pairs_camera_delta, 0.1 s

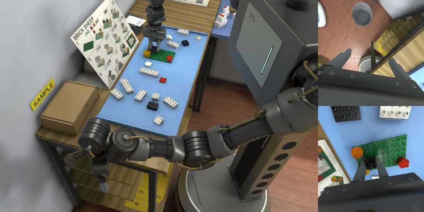R -25 -315 1455, -3 67 75, 95 24 -18, 30. L -183 219 890, -3 67 74, -18 -74 65, 110. Base. Camera 927, 3 -67 -75

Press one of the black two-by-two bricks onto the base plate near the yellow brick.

R: position x=+0 y=+5 z=+6 grip=-30 | L: position x=+0 y=+0 z=+0 | base forward=+0 left=+0 turn_left=+0.0
